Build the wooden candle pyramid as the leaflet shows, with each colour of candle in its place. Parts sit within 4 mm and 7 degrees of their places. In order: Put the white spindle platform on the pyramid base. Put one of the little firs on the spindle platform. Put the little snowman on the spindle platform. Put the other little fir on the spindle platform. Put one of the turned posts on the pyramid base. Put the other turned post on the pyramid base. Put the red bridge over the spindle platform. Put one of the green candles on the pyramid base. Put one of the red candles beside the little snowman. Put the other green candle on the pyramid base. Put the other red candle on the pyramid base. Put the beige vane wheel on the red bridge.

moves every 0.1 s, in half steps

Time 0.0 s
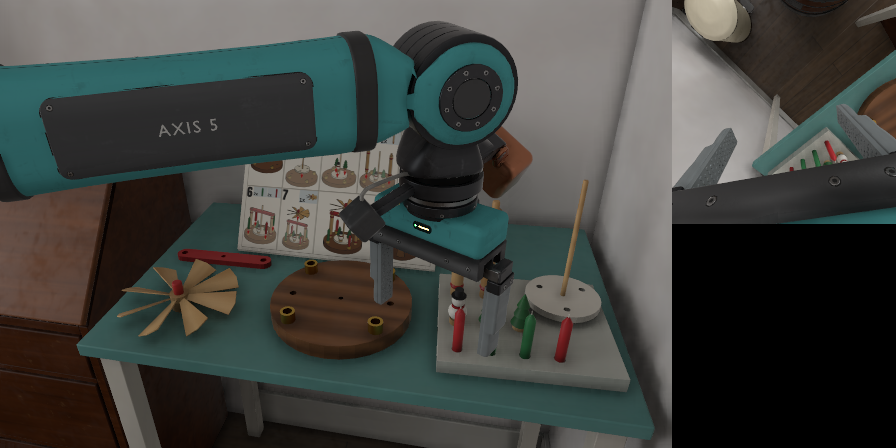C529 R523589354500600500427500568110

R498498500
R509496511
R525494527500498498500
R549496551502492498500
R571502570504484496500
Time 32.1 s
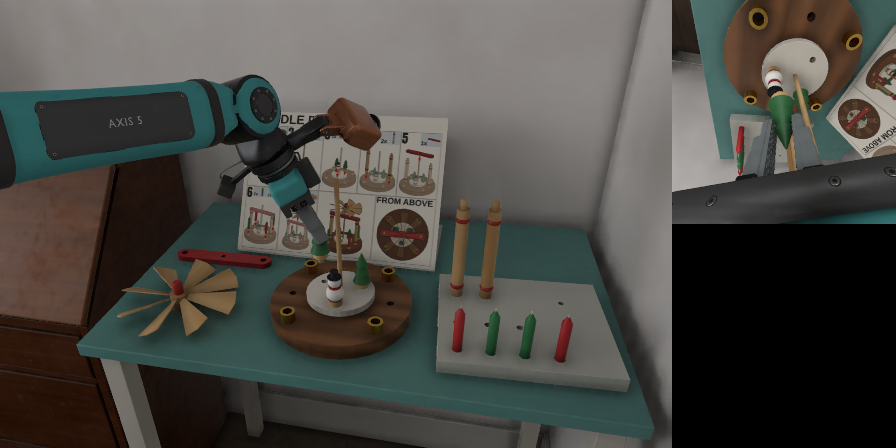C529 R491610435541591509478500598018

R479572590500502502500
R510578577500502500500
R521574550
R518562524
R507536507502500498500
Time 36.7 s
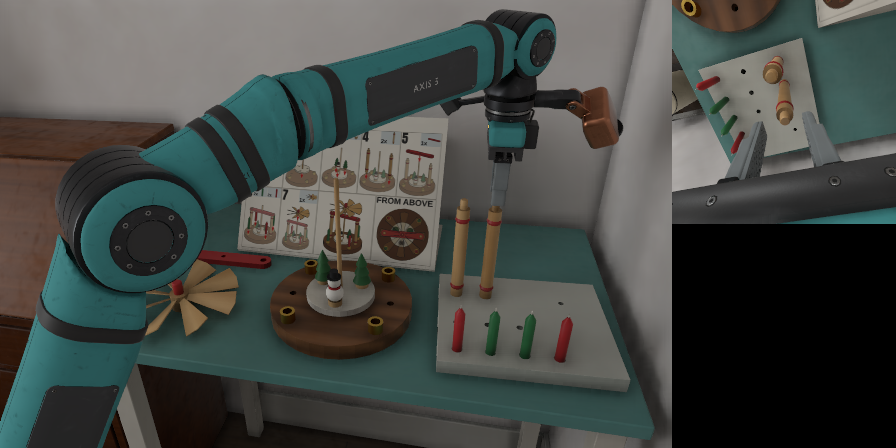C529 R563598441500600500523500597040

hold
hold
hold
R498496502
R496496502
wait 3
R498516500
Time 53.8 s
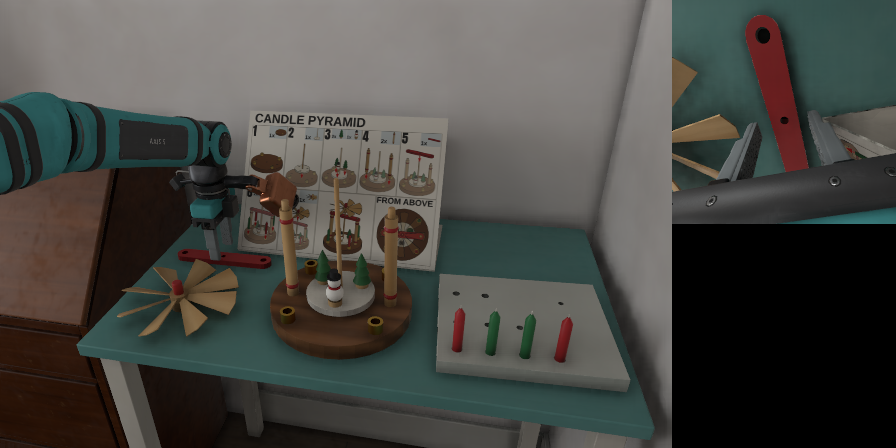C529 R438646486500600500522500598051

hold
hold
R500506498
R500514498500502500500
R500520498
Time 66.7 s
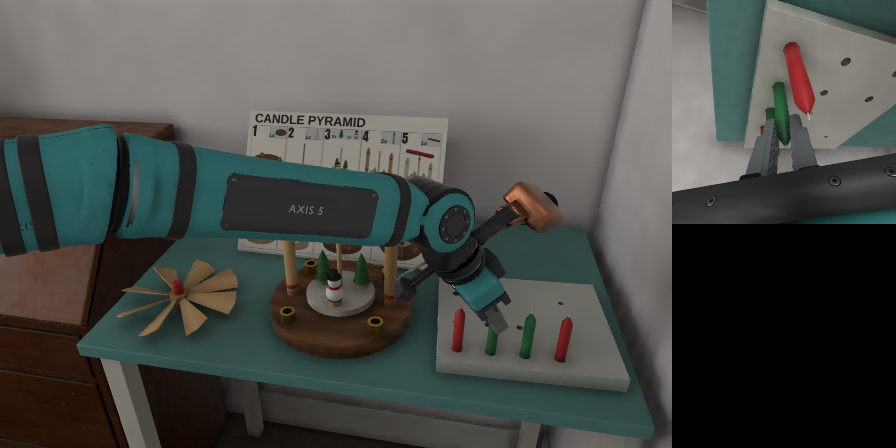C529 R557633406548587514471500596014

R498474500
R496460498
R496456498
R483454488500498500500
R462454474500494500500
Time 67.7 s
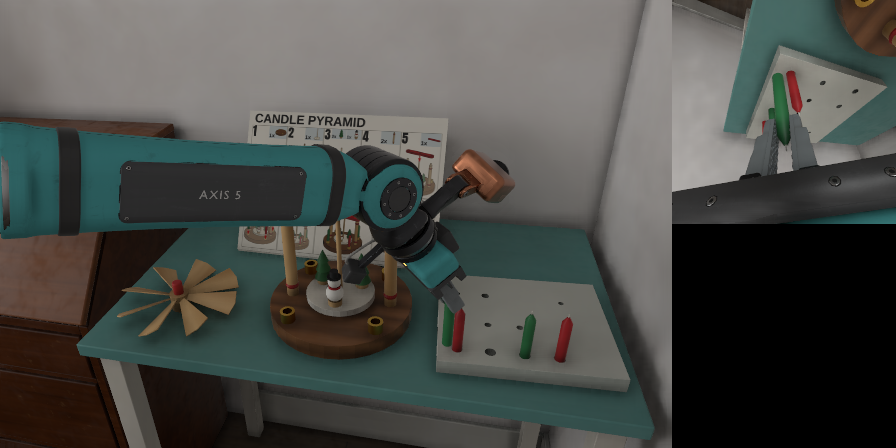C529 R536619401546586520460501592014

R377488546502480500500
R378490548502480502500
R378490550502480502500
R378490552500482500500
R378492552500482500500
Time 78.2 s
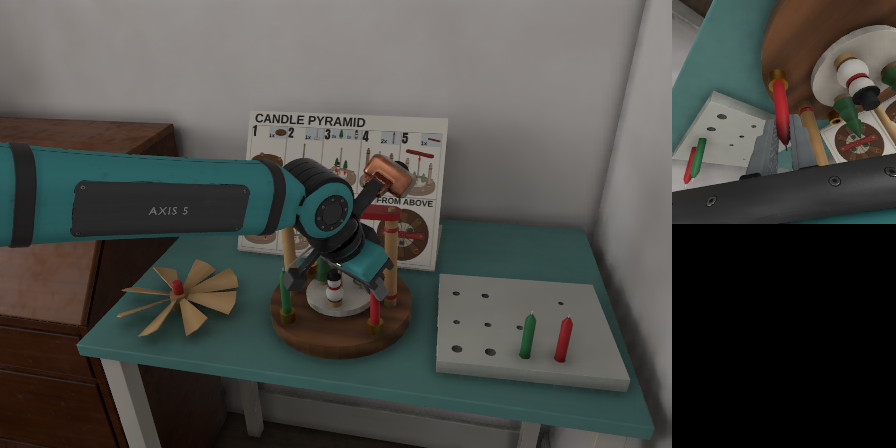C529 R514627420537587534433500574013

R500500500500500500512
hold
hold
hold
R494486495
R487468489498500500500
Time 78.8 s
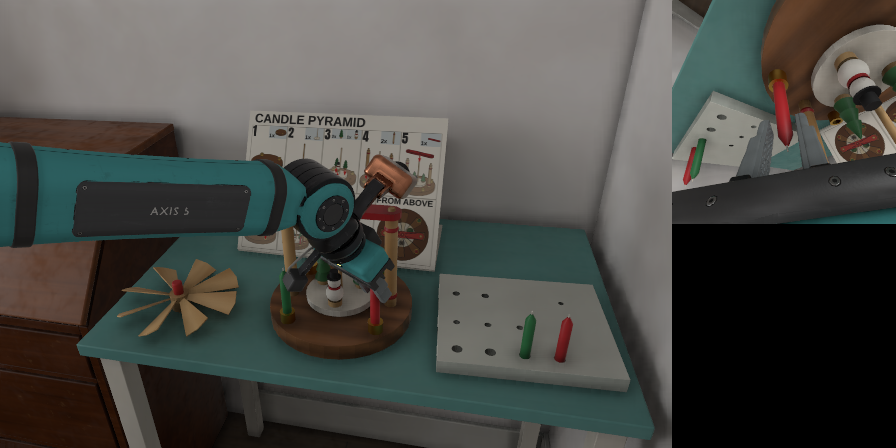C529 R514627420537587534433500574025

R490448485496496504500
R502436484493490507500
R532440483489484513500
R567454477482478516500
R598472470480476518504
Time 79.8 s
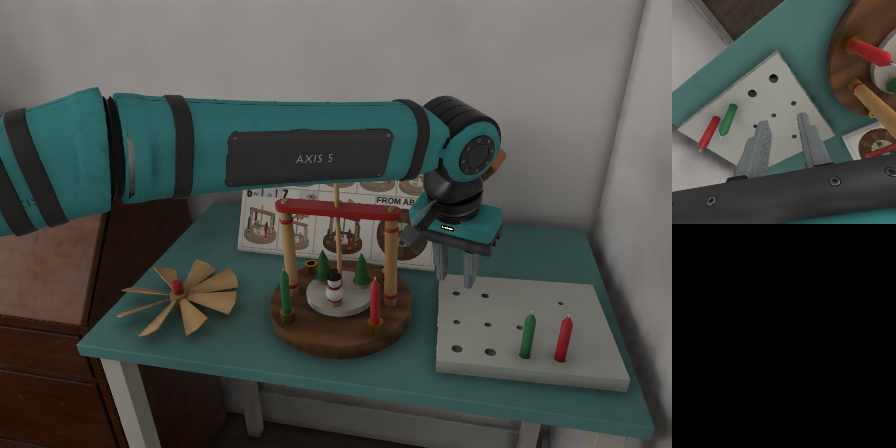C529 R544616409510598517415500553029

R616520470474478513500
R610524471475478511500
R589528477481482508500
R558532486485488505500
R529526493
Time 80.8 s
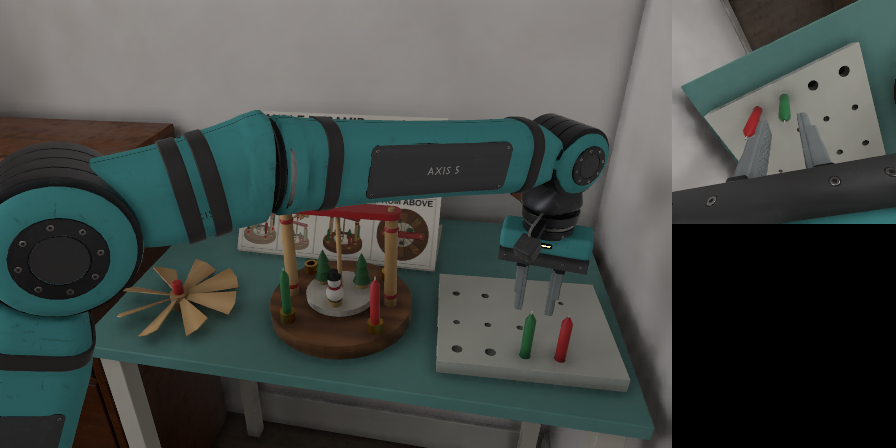C529 R568624403500600500408500539029

R498510500
R498522502
R498534502
R498536502
R498530500
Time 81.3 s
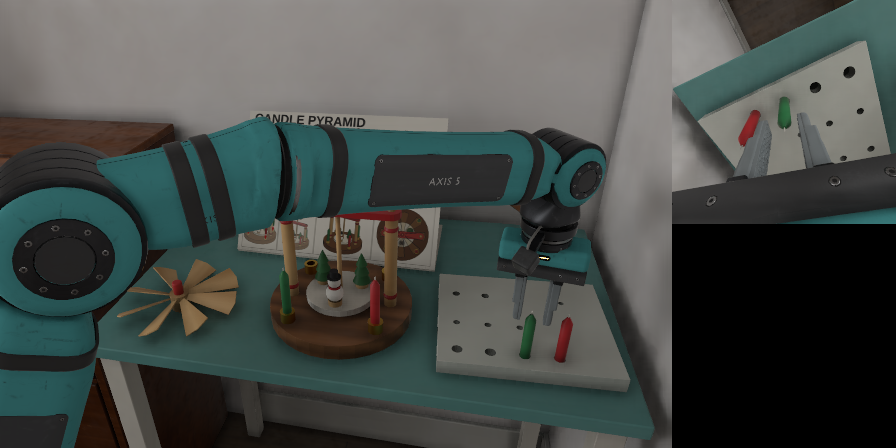C529 R568630403500600500408500539029

R496520500
R496512500
hold
R498500500
hold
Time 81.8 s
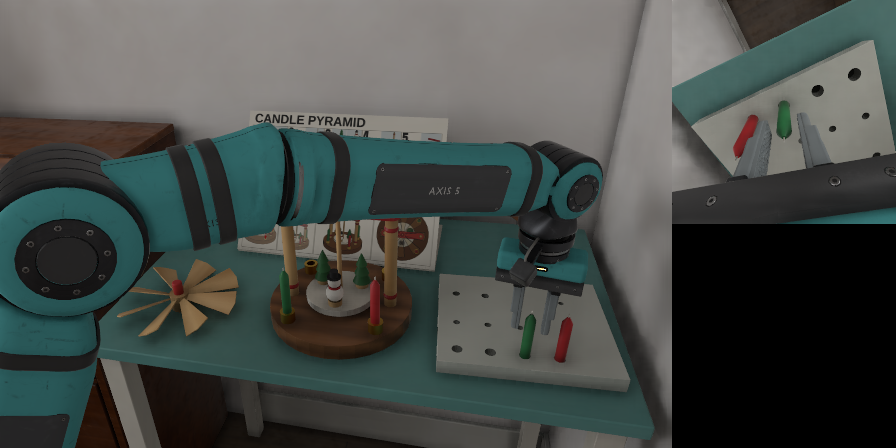C529 R568633403500600500408500539029

R498498500500500500470
hold
hold
hold
R498488500
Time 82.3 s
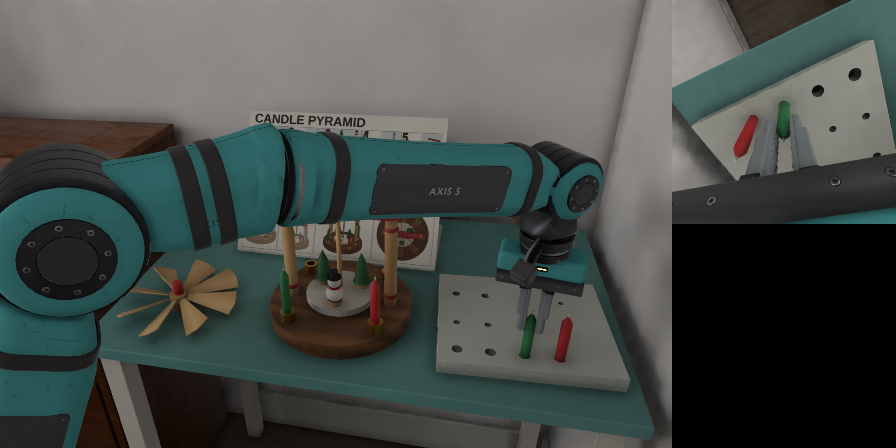C529 R568633403500600500408500539014

R498474500
R496462500
R496458502
R487460511
R473462529
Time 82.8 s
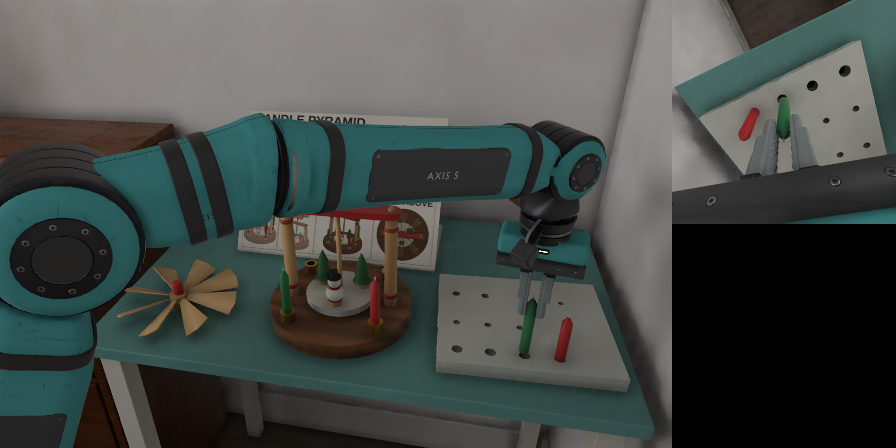C529 R567626404500600500408500539014

R454464552
R436466572
R425468587
R420468592
R420470592
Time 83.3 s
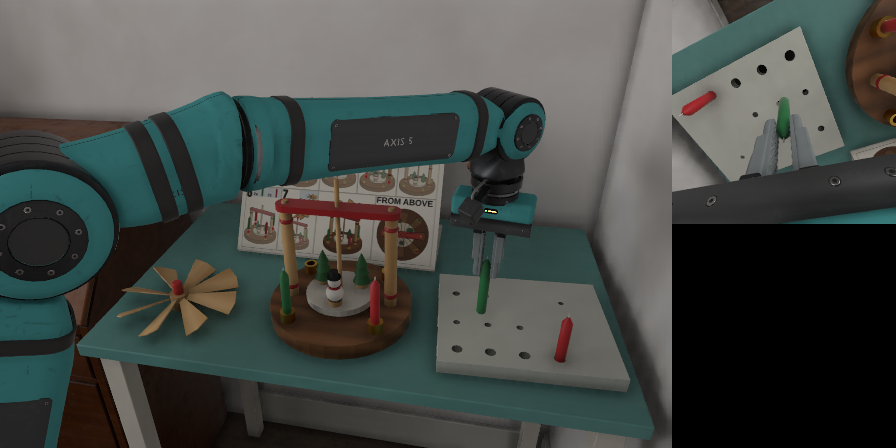C529 R553619421500600499408500539014

R418470592
R418476592
R418484594500502500500
R418494594
R416502592
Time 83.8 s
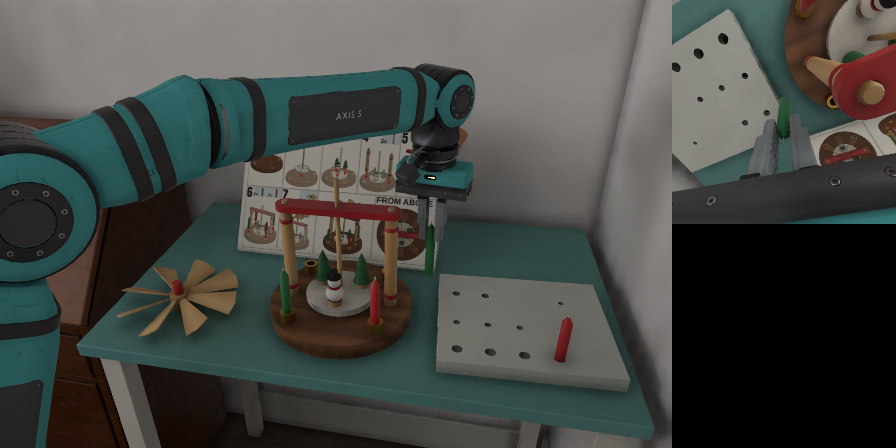C529 R535616442500600499408501540014

R417508584502498500500
R420512572
R436516554
R461522530
R483522512
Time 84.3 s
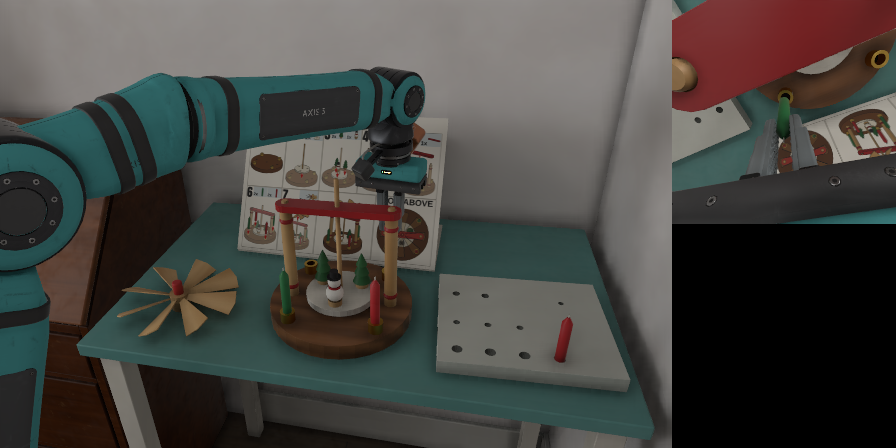C529 R522620455500600500408500539014

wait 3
R498498498
hold
hold
R498500496
R496504496
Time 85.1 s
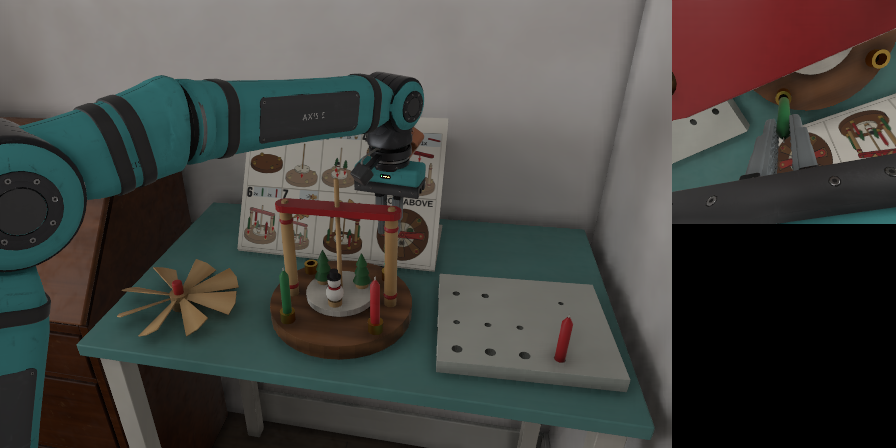C529 R521621456500600500408500539014

R496508496
R498510498
R498514498
R500516500
R498518500
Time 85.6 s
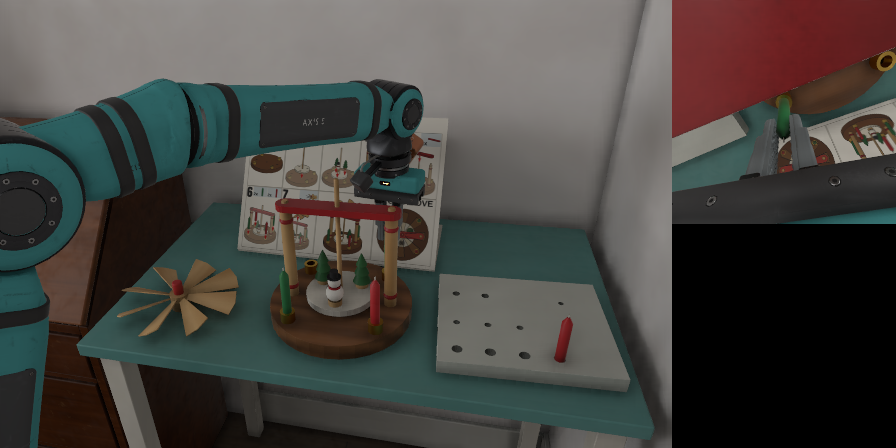C529 R521624455500600500408500539014

R498516500
R498512498
R498506498
hold
hold
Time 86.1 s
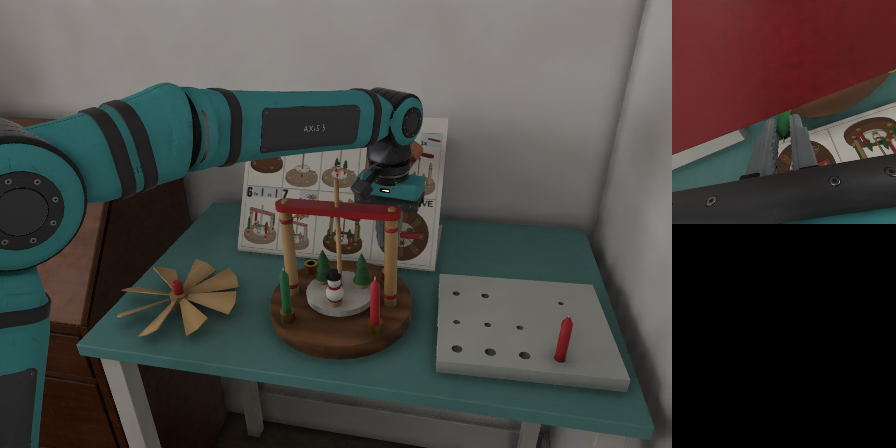C529 R521627455500600500408500539014

R498498500500500500512
hold
hold
hold
R500494498
R498476498500498500500
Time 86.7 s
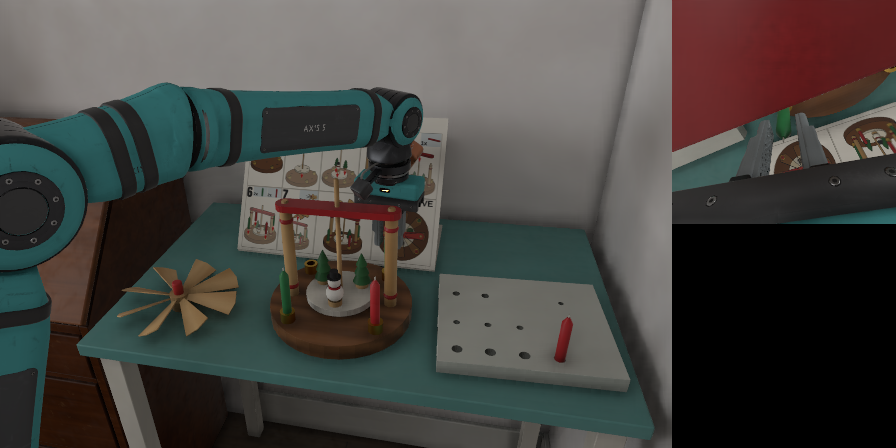C529 R521627455500600500408500539026

R501454494500496500500
R506438484500492500500
R519434472500490500500
R547450457500492500500
R574468443500496500504
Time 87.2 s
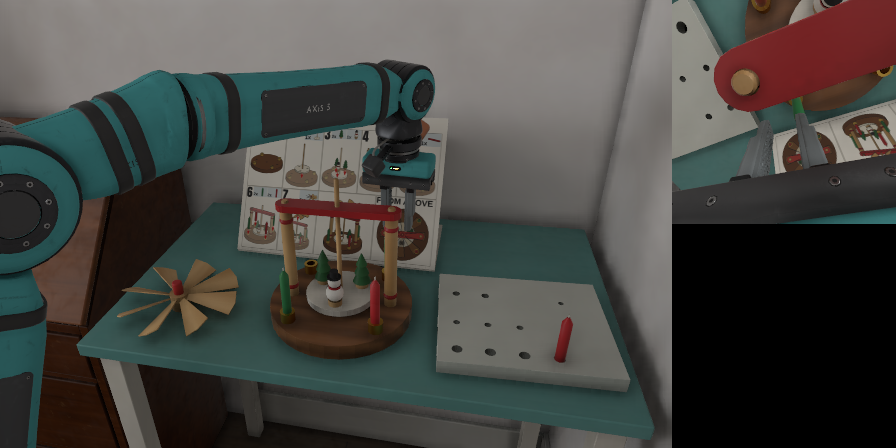C529 R526615450500600500406500534026

R593488435500500500500
R598496430500504500500
R596500423
R593504419
R589504415498502498500
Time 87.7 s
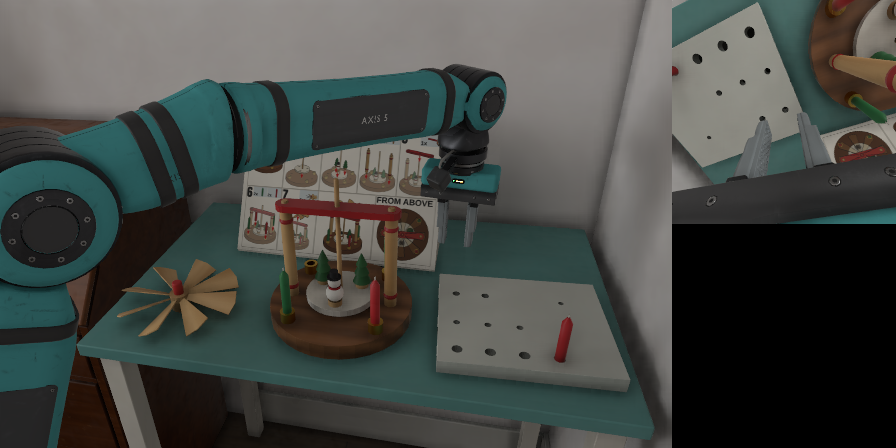C529 R548615434499600500406499535030

R587506413498504498500
R585506412
R585508412500504500500
R583510412
R583512412
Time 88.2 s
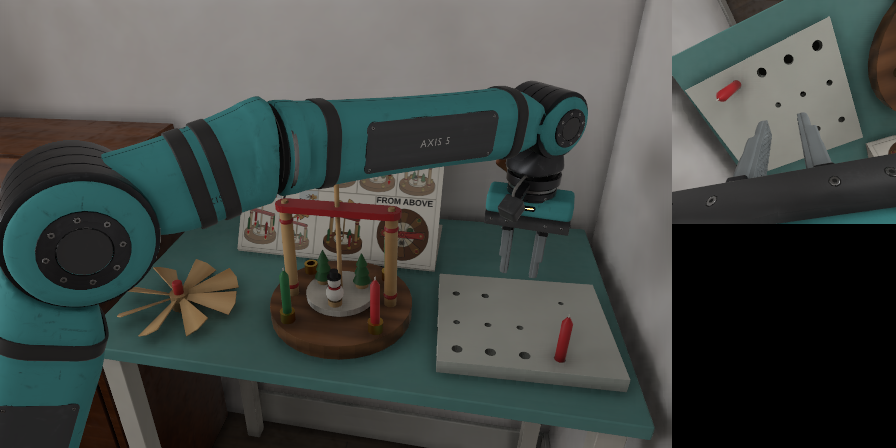C529 R568618414499600500407499538030

R579518418498502498500
R570520425
R548526447
R528528467500502500500
R509518487
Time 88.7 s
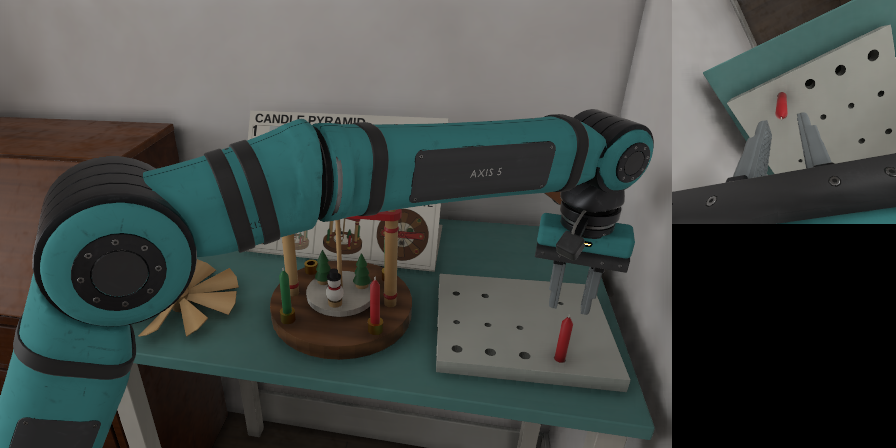C529 R580623401500600500408500539030

R503508494
hold
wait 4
R496496502
hold
R496496502
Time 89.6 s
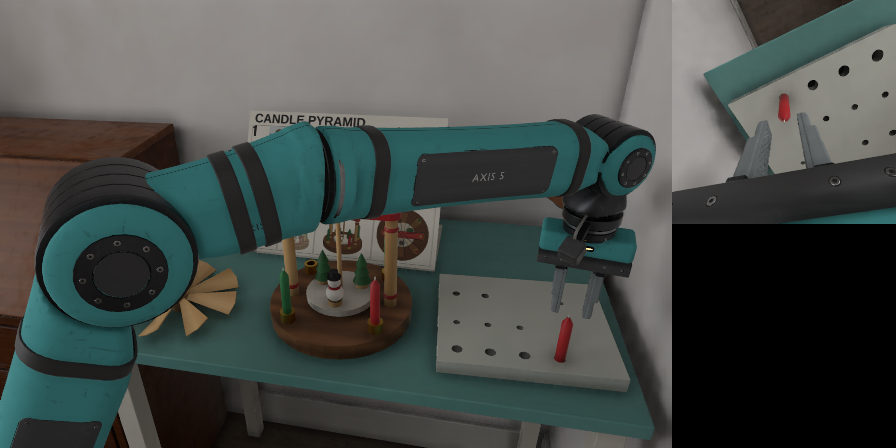C529 R581624401500600500408500539030

hold
hold
R498510500
R498522500
R498534500
R498534500
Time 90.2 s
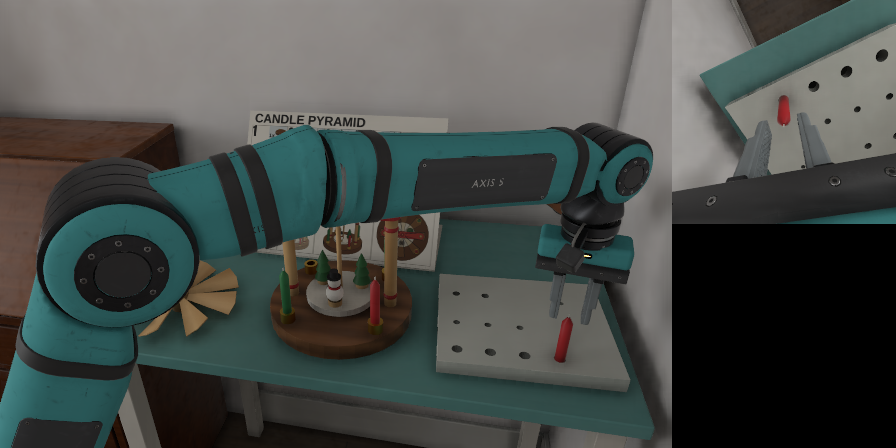C529 R581628401500600500408500539030

R498530500
R498520500
R498512502
hold
hold
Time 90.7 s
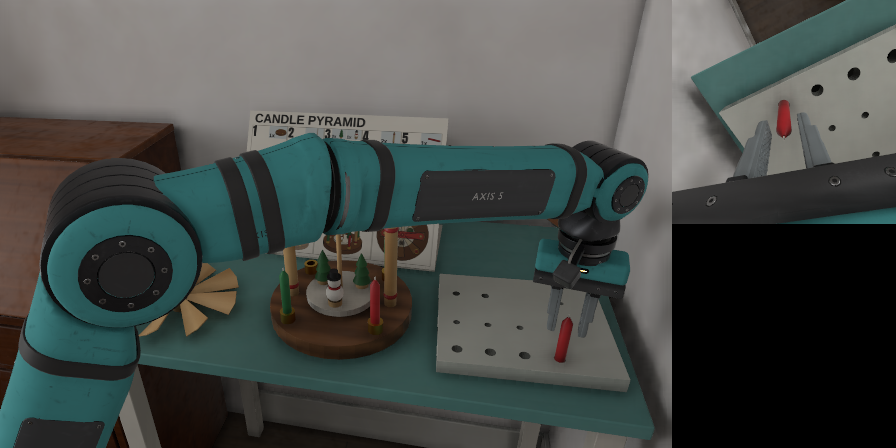C529 R581633401500600500408500539030

R496498500
R496498500500500500470
hold
hold
hold
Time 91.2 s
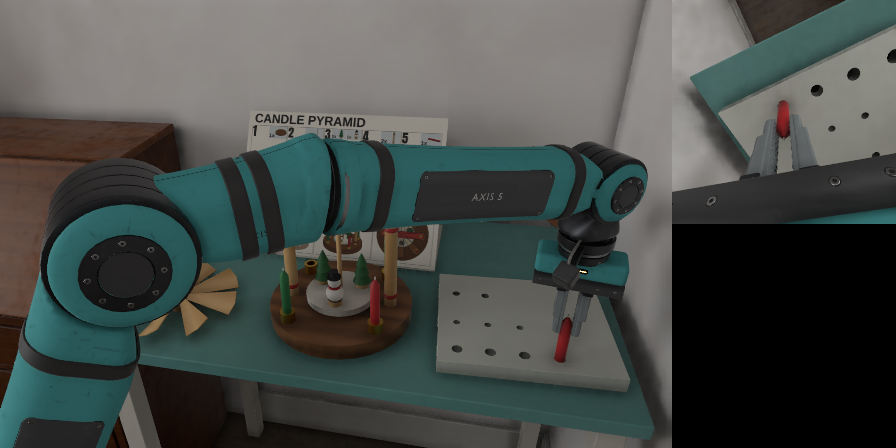C529 R580633401500600500408500539014

R498488500
R498474500
R496458500
R496452502
R482448514
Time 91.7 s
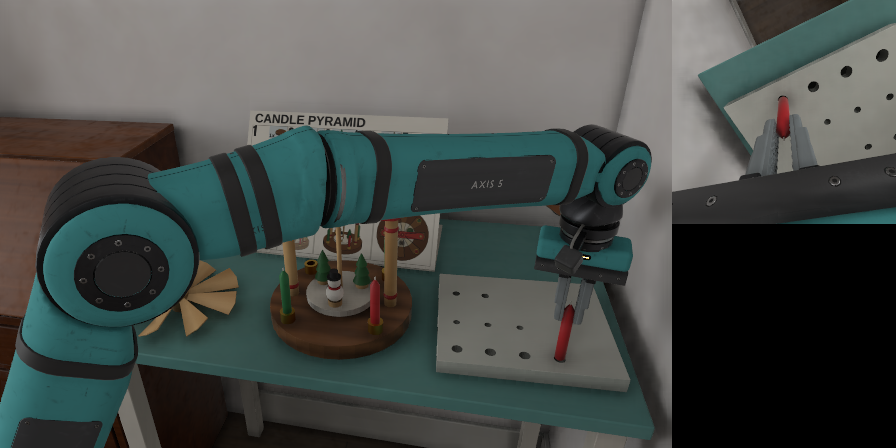C529 R580627401500600500408500539014

R462446534
R440442554498500500500
R425440569
R416442578500502500500
R413446582500502500500
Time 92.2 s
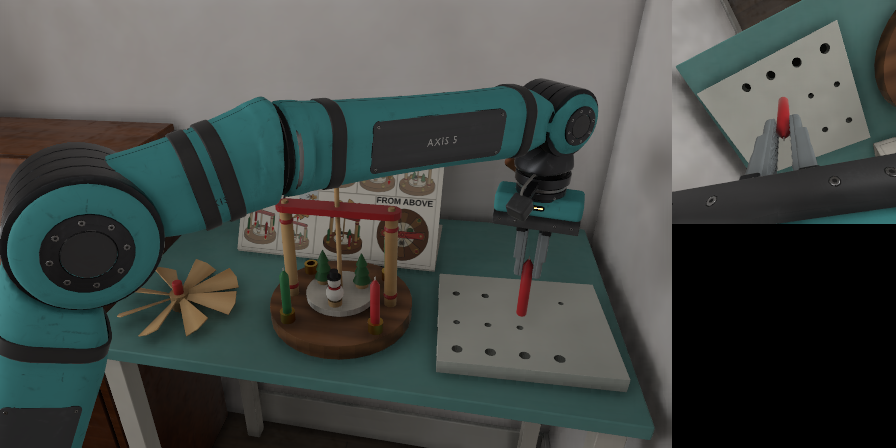C529 R566615415500600499408500540014

R411448581
R409450583500502502500
R409452583500502502500
R407452581
R405454579
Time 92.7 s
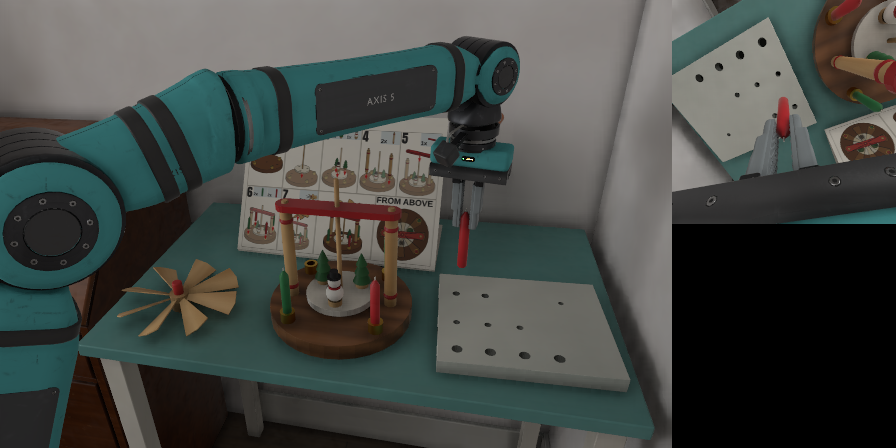C529 R546604433499600498409500541014

R402456576498502502500
R396464572
R391474565
R384488554
R381502546500498500500
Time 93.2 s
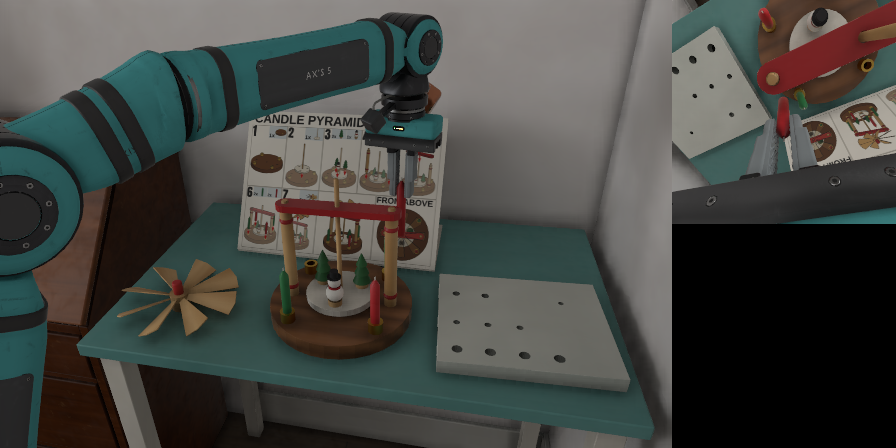C529 R523599448499600497409500541014

R379520542
R383534542502498500500
R389546545504498500500
R393552545504498500500
R399558546504498500500
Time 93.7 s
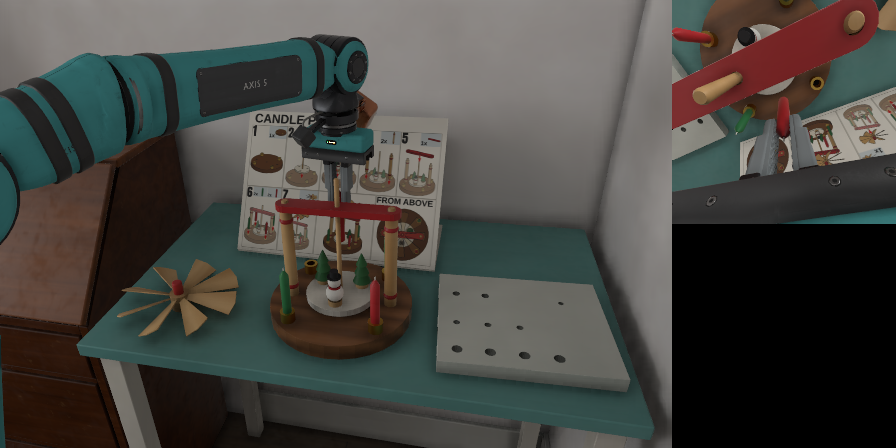C529 R497608458500600498408500540014

R405562542504498500500
R424560532
R452556519
R477542508502500500500
R494522501
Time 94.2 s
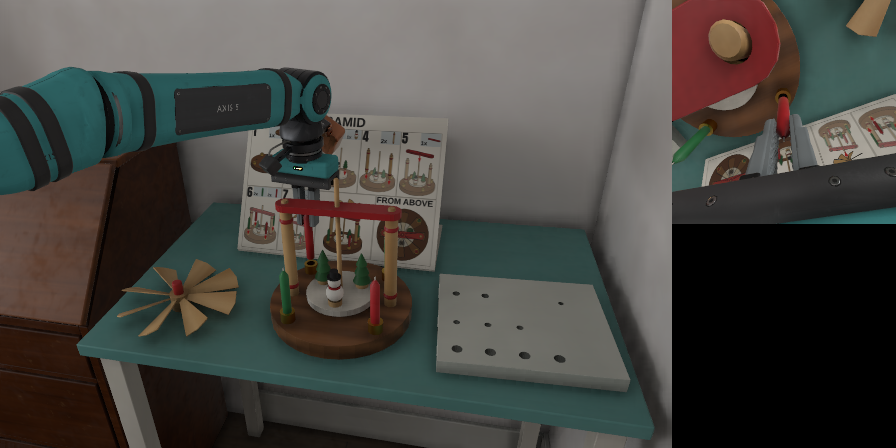C529 R485621464500600499408500539014

R498506500
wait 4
R500498496
hold
R502498496
hold
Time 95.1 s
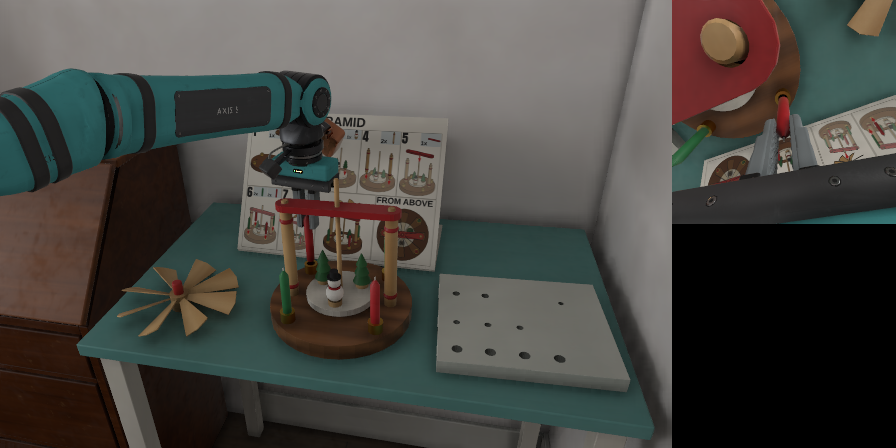C529 R485621464500600500408500539014

hold
hold
R498498496
R496500496
R496506496
R498510498
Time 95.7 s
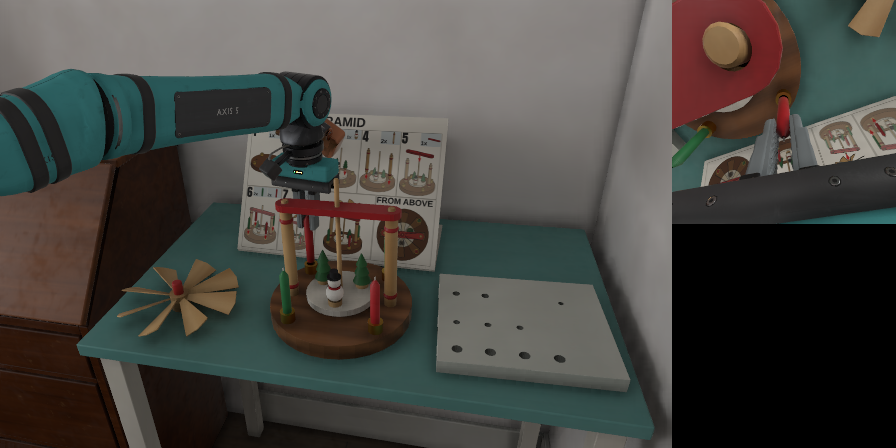C529 R485622464500600500408500539014

R500514498
R500516498
R498518498
R498518498
R498514498
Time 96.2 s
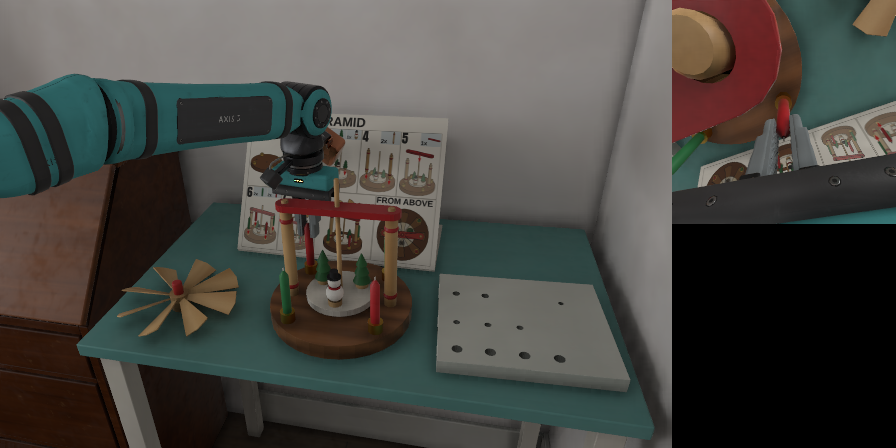C529 R485626464500600500408500539014

R500508498
hold
R500500498
hold
hold
R498500498500500500512
